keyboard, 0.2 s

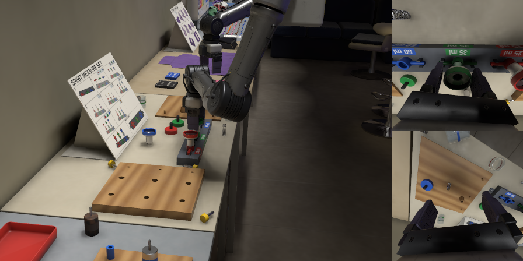R 69 513 2051, 0 100 0, 45 0 -89, 94. L 13 621 1676, 0 100 0, -31 0 -95, 57. Base. Camera 701, 1 36 93, 100 -2 0

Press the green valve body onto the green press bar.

L> r14
